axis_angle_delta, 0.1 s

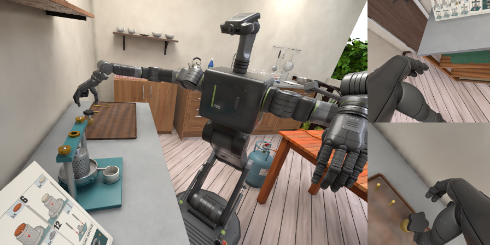R 370 -683 147, -1 -1 -100, 93 -37 -1, 70, tips 15 4 124, 24 89 126, 7 89 126, -10 40 66, -21 39 59. L 342 365 296, 0 0 -100, -100 1 0, 96, tips 15 12 123, 21 -106 124, 4 -106 125, -13 -107 122, -28 -104 102. Base. Camera 835 276 535, -76 -50 -42, -59 80 13

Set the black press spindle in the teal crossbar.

right position: -0.9 -1.5 -1.9; rotation: -0.30 0.12 0.95 0.5; gripper: 7.0; thumb: 0.0 0.0 0.0; index: 0.0 0.0 0.0; middle: 0.0 0.0 0.0; ring: 0.0 0.0 0.0; little: 0.0 0.0 -0.1
left position: 0.0 0.0 0.0
base: 0.0 0.0 0.0
